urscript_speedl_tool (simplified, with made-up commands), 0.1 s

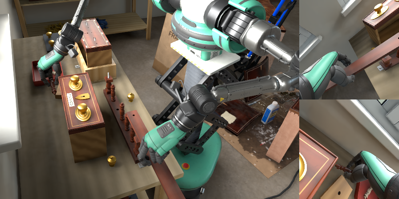R -349 679 866, -1 100 -1, -92 -1 -39, 5, tips 16 32 125, 16 60 126, 7 44 66, -10 42 59, -22 40 53. L 50 619 474, 0 100 -2, 92 1 39, 29, tips 14 -24 124, 23 -68 125, 7 -68 125, -10 -43 56, -22 -42 51. Camera 773, 4 65 76, 100 -6 0

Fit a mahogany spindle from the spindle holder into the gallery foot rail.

right: speedl(in_tool([-0.030, -0.169, -0.165, -0.13, -1.11, -0.67]), a=5)
right: rq_move(255)
right: set_thumb([0.002, 0.015, -0.006])
right: set_index([0.004, -0.014, -0.004])
right: set_middle([0.000, 0.000, 0.000])
right: set_ring([0.002, 0.005, -0.012])
right: set_little([0.000, 0.000, 0.000])
left: speedl(in_tool([0.000, 0.000, 0.000, 0.00, 0.00, 0.00]), a=5)
left: rq_move(219)
left: set_thumb([0.000, 0.000, 0.000])
left: set_index([0.000, 0.000, 0.000])
left: set_middle([0.000, 0.000, 0.000])
left: set_ring([0.000, 0.000, 0.000])
left: set_little([0.000, 0.000, 0.000])
